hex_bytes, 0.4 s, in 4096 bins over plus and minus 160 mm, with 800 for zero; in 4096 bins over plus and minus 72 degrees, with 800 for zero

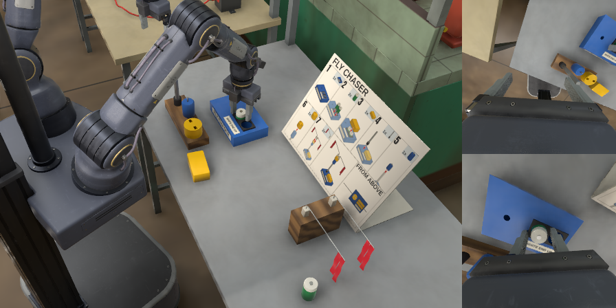R 39 1050 1152, 0 100 0, 81 0 -59, 46. L -226 866 1320, 0 100 0, 69 0 -72, 110. Base. Camera 1109, 1 73 68, 100 -1 0

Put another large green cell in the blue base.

7BC82E6E68027FF80F781800800800800800800000800800800
